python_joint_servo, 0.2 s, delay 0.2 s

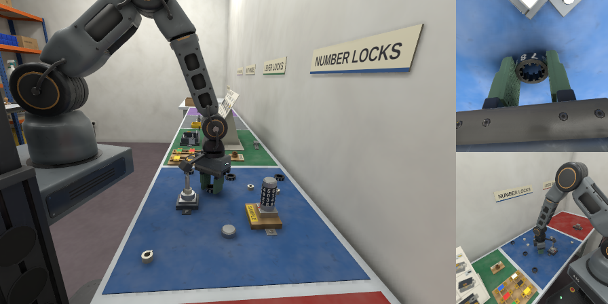R joints 68 39 120 1 21 131, 204 -347 21, 0 1 -100, 34 94 1, 34. Torso joints 529. Base. Camera -374 -503 338, 93 18 -32, 20 -98 5
arm.servo_j([1.179, 0.682, 2.100, 0.012, 0.367, 2.293])
arm.gripper.move(0.034)
torso.move(0.529)
base.move(0.000, 0.000, 0.000)

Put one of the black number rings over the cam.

arm.servo_j([1.224, 0.434, 2.202, 0.008, 0.513, 2.252])
arm.gripper.move(0.000)
